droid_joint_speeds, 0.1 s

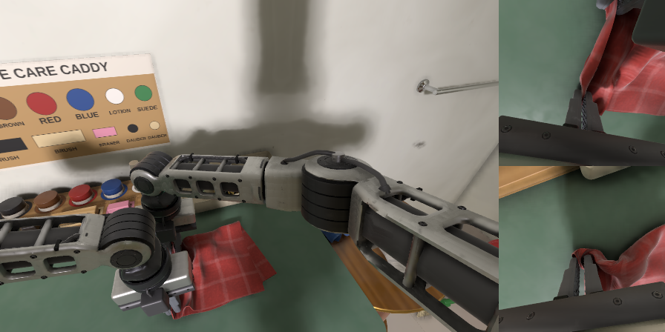R joints 74 -7 -91 57 77 -81 -120, 466 96 800, 0 4 -100, 9 -100 -4, 9. L joints 75 36 -100 117 71 -75 89, 345 90 794, 1 -7 -100, 9 -99 8, 4. Torso joints 377. Base. Head -10 37. Camera 125 -15 1264, 79 -14 -60, -17 -99 0

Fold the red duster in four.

[0.05, -0.05, 0.05, -0.07, 0.03, -0.06, 0.05, 0.95, 0.08, 0.03, 0.07, 0.00, 0.19, -0.09, -0.11, 1.00, 0.001, 0.000, 0.000, 0.00, 0.00, 0.00]
